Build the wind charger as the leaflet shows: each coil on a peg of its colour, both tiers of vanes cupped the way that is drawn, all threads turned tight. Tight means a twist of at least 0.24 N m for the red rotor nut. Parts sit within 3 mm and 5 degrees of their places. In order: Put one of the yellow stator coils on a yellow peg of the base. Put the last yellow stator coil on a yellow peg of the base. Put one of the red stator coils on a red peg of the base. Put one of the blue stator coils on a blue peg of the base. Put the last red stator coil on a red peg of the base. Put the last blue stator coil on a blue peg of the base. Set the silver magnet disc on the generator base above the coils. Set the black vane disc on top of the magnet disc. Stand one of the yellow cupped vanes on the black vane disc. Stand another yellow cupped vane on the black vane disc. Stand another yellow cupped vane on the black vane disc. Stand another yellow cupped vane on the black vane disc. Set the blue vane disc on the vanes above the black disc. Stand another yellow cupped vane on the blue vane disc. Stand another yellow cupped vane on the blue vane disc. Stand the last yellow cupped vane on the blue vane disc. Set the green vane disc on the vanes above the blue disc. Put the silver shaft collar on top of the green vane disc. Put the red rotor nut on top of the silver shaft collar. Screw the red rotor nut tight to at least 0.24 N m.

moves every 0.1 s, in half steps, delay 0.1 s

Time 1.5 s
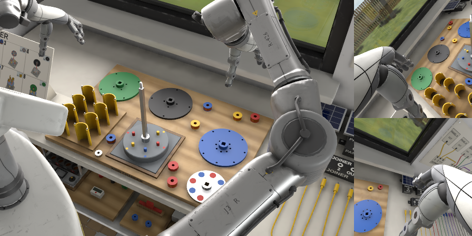C546 R542671459500600500580500560104t509490633i525612635m507613635r489613631e548633361 L414686507500600500420500441104t509510633i525388635m507387635r489387631e322673455

R499458496e498460505 L501456497e501456502
R499454498e498458505 L500454496e501454502
R499450496e498456505 L500450496e501452504
R499450496e497456503 L499450496e501452502
R500454496e497458503 L499454496e501454502
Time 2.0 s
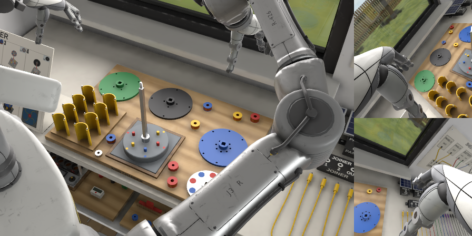C546 R541659459500600500580500560104t509490633i525612635m507613635r489613631e548622361 L414675507500600500420500441104t509510633i525388635m507387635r489387631e322662455

R500464496e500464504 L499462496e500460500
R499474496e500472504 L499474496e499466498
Re500486504
L500496496
hold
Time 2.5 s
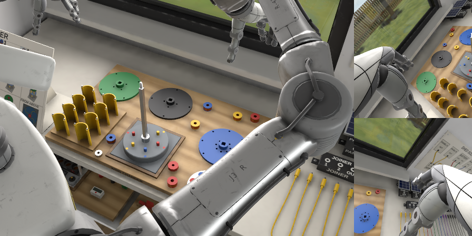C546 R541653459500600500580500560104t509490633i525612635m507613635r489613631e548613361 L414669507500600500420500441104t509510633i525388635m507387635r489387631e322653455

hold
R500496496
L499496496
Li499500500m500505500r500501500
Li496500500m499530495r499519501
Li493500500m499557473r499551488
Li493500500m500556454r500567456
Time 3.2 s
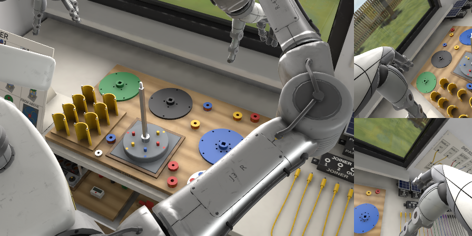C546 R541653459500600500580500560104t509490633i525612635m507613635r489613631e548613361 L414668507500600500420500441102t509510633i524387635m506396635r488391632e322653455

Lm501534452r501549446
Lm500511471r502520457
Lm501502489
Lm500501496r501501493
Lr500499495
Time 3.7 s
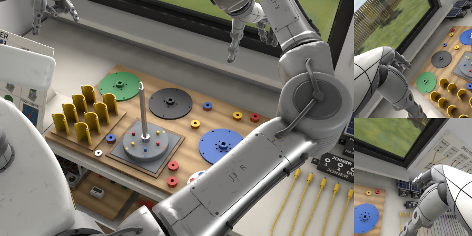C546 R541653459500600500580500560104t509490633i525612635m507613635r489613631e548613361 L414668507500600500420500441074t509510633i517388634m506453582r489458577e322653455

Lm500500499
Ri499500500m500493500r500499500
Ri496500500m499472494r499479500
Ri493500500m499446474r499445485
Ri493500499m500444451r500436458
